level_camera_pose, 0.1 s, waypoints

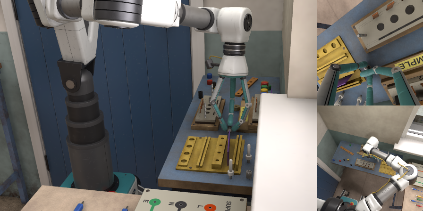R 166 547 1050, -8 98 -19, 95 13 29, 18, tips 0 -14 200, -18 -10 179, -11 5 200. Base. Camera 569, -3 41 91, 100 7 0
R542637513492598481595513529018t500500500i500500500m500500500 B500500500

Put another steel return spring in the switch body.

R541635513502596528594488533003t500505498m504495498 B500501500
